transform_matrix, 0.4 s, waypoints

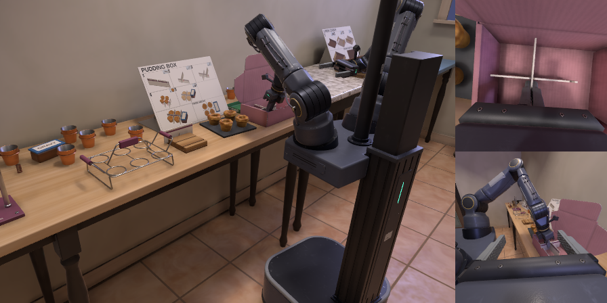R 338 -232 247, 19 98 -7, 98 -18 11, 110. L 489 -9 43, 34 6 -94, 16 -99 0, 2. Base. Camera -699 1095 598, 73 -53 -44, -58 -82 3
right matrix: -0.097 0.977 0.190 0.338 0.089 -0.182 0.979 -0.232 0.991 0.112 -0.069 0.247; gripper: 0.110
left matrix: 0.927 0.163 0.339 0.489 0.152 -0.987 0.059 -0.009 0.344 -0.003 -0.939 0.043; gripper: 0.002
base: 0.000 0.000 0.000

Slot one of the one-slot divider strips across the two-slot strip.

right matrix: -0.096 0.977 0.190 0.338 0.090 -0.182 0.979 -0.232 0.991 0.111 -0.070 0.247
left matrix: 0.930 0.163 0.330 0.489 0.152 -0.987 0.062 -0.009 0.336 -0.007 -0.942 0.041; gripper: 0.023
